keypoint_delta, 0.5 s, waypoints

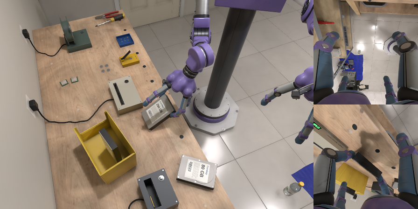R 42 818 587, -45 87 -19, 38 0 -92, 95, tips 0 -57 179, 120 0 176, 2 58 179, -116 0 177. L 463 610 408, 2 100 0, -94 2 35, 195, tips 0 110 179, 110 0 179, 0 -110 179, -110 0 179. Camera 1787, -1 81 58, 100 1 0

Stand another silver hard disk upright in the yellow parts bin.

R480456483458461467447462494t500522493i499500500m498467490r501500501 L500500500
